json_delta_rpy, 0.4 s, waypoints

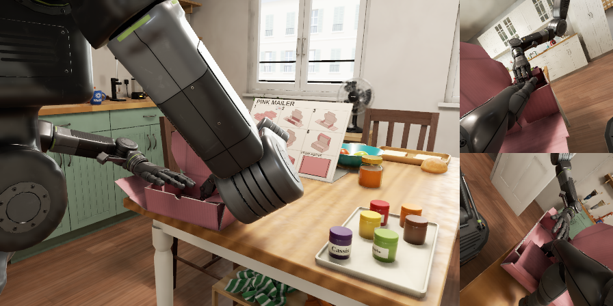R 434 -76 32, 12 7 -99, -21 98 4, 95, tips 16 -10 123, 21 94 127, 4 106 125, -12 107 122, -28 105 102. L 402 119 6, -11 -49 -87, -17 87 -46, 29, tips 57 -103 75, 26 -141 100, 4 -153 102, -18 -144 97, -40 -122 85. Base. Camera -186 -553 353, 78 58 -22, 60 -80 1

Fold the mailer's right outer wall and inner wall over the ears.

{"right": {"position": {"x": -11.8, "y": 1.7, "z": 33.5}, "rotation": {"roll": 14.3, "pitch": -2.2, "yaw": 4.1}, "grip": 1.00, "thumb": {"thumb_x": 0.1, "thumb_y": -1.8, "thumb_z": 0.1}, "index": {"index_x": 0.5, "index_y": 12.2, "index_z": -3.0}, "middle": {"middle_x": 0.0, "middle_y": -0.2, "middle_z": 0.0}, "ring": {"ring_x": 0.1, "ring_y": -0.1, "ring_z": 0.2}, "little": {"little_x": 0.0, "little_y": 0.2, "little_z": 0.1}}, "left": {"position": {"x": -0.9, "y": 0.0, "z": -1.7}, "rotation": {"roll": 0.0, "pitch": 0.5, "yaw": -0.1}, "thumb": {"thumb_x": -0.4, "thumb_y": -0.6, "thumb_z": -0.2}, "index": {"index_x": 0.2, "index_y": -2.7, "index_z": -3.6}, "middle": {"middle_x": 0.0, "middle_y": 0.4, "middle_z": -0.2}, "ring": {"ring_x": -0.1, "ring_y": 0.0, "ring_z": 0.0}, "little": {"little_x": -0.2, "little_y": 0.2, "little_z": 0.2}}, "base": {"forward": 0.0, "left": -0.1, "turn_left": 0.0}}
